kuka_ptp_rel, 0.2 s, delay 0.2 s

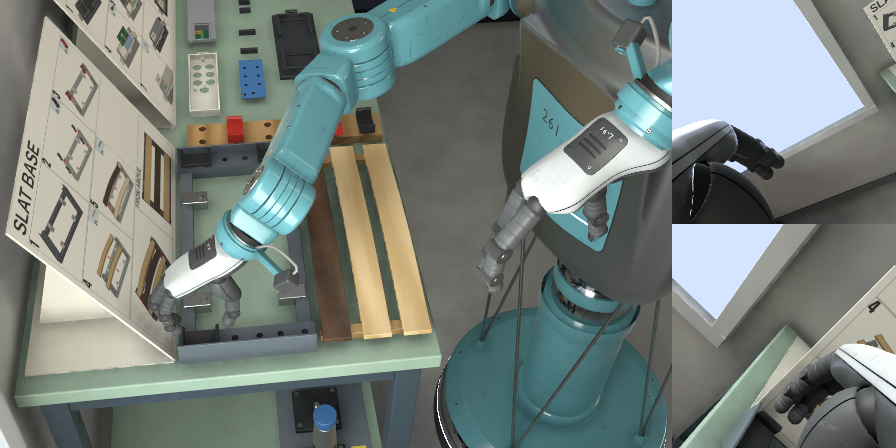R joints 92 -4 -82 45 43 -76 72, 697 -23 62, 0 0 -100, 94 -33 0, 51, tips 14 14 124, 20 79 125, 3 80 125. L joints 118 53 -50 105 83 -115 46, 468 290 397, 0 0 -100, -100 0 0, 96, tips 15 12 123, 21 -106 124, 4 -106 125. Torso joints 229. Base. Camera 876 658 961, -33 -61 -72, -89 46 2

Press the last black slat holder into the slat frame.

R: PTP_REL {A1 -1.29, A2 10.97, A3 0.87, A4 17.89, A5 0.71, A6 -0.78, A7 -1.38}
R: GRIP(54.7)
R: SET_thumb({thumb_x -0.4, thumb_y 1.3, thumb_z 0.0})
R: SET_middle({middle_x -0.8, middle_y -1.3, middle_z 0.0})
